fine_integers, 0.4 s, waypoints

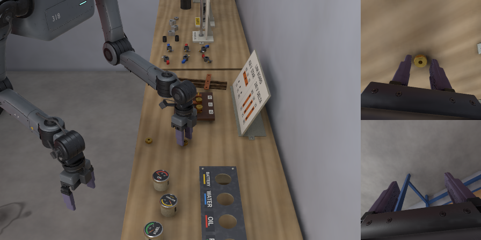R 250 -290 833, 0 0 -100, 0 100 0, 94. L 429 115 829, 0 0 -100, 23 97 0, 40. Base. Camera 927 -953 1775, -35 73 -59, 90 43 -1
24981,-28986,83322,0,-31415,-1,9400,42869,11504,82901,3612,31198,36,3960,0,0,0

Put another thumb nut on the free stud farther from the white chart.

24987,-28991,83311,1,-31415,1,9400,42869,11504,81701,3620,31189,31,3960,3,4,-1
